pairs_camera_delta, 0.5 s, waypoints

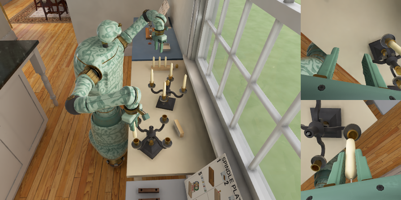R -82 133 950, 1 73 69, -45 62 -65, 18. L 61 -374 1423, 0 74 67, 62 53 -58, 44. Base. Camera 1023, 0 -74 -68

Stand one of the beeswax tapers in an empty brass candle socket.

R: position x=+5 y=+12 z=-2 grip=-4 | L: position x=+0 y=+0 z=+0 | base forward=+0 left=+0 turn_left=+0.0
